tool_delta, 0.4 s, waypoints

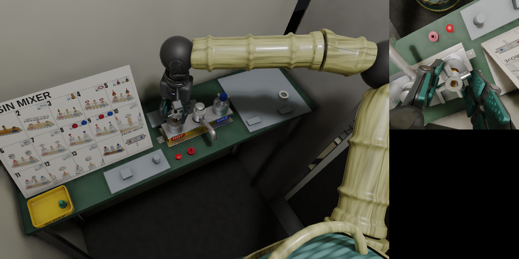R 0 698 512, 0 100 0, -97 0 24, 46. Base. Camera 832, 7 84 54, 100 -8 0

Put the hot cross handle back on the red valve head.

R499500511500500500491 B500500500
